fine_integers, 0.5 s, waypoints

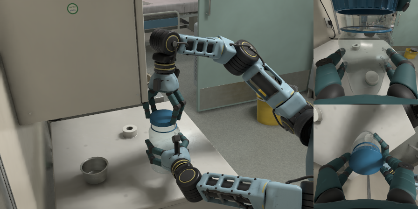R 517 -308 190, 9 9 -99, -70 72 0, 65, tips 20 -39 131, 19 42 131, -19 42 131, -19 -40 131. L 516 -303 86, 0 -100 -7, -100 0 0, 89, tips 19 53 132, 19 -52 132, -19 -52 132, -19 53 132. Camera 780 525 675, -25 -85 -46, -95 30 -4
51734,-30776,18967,-11344,28012,727,6470,1961,-3919,13058,1857,4170,13138,-1857,4240,13124,-1857,-4022,13124,51646,-30308,8617,12600,-12623,11726,8900,1858,5271,13165,1857,-5248,13172,-1857,-5248,13181,-1857,5251,13185

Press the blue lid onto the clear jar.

51662,-30830,18556,-11332,28014,732,4989,1865,-609,12193,2057,-930,11238,-1657,-960,11224,-1657,978,11224,51617,-30269,8658,12596,-12616,11728,7444,1858,3484,13305,1857,-2743,13251,-1857,-2831,13280,-1857,2719,13224
